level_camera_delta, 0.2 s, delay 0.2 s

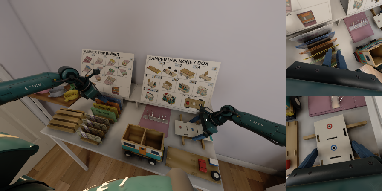R 298 544 355, -53 84 12, 23 0 97, 110. L -216 375 434, 40 87 28, 61 -2 -79, 16. Base. Head 16 39. Camera 566, 0 62 78, 100 0 0

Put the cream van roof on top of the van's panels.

R500500500500500500456 B500500500 E500500
